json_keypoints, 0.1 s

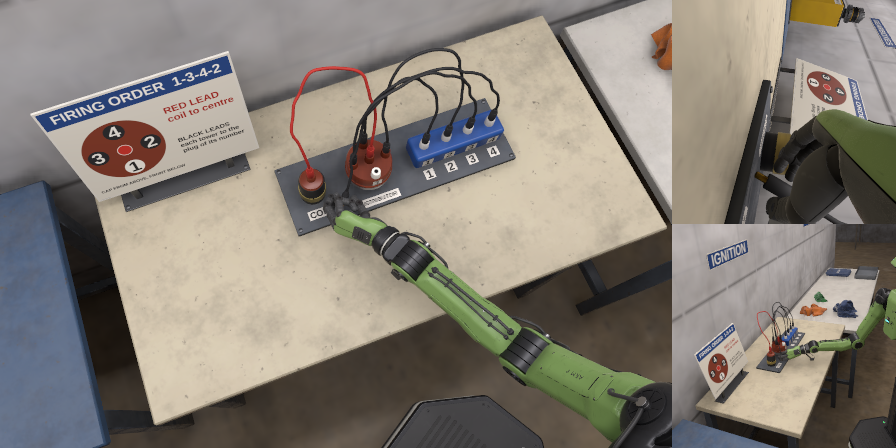R 701 -271 43, 68 -60 -42, 71 67 21, 25, tips 15 27 124, 23 68 125, 6 67 125, -10 40 66. Base. Camera 427 92 1242, 20 -24 -95, -78 -63 0
{"arm": {"points": [619.2, -199.6, 93.4, 685.0, -286.3, 38.1, 717.4, -255.9, 47.7], "thumb": [15.1, 26.8, 124.0], "index": [23.4, 67.5, 124.9], "middle": [6.2, 66.9, 124.8], "ring": [-9.8, 40.2, 66.1]}, "base": [0.0, 0.0, 0.000]}

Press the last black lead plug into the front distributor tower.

{"arm": {"points": [619.2, -199.2, 93.5, 684.7, -286.2, 38.1, 717.5, -255.7, 47.8], "thumb": [15.2, 26.4, 124.0], "index": [23.5, 67.9, 125.1], "middle": [6.2, 66.8, 125.0], "ring": [-9.8, 40.2, 66.5]}, "base": [-0.2, 0.0, 0.000]}
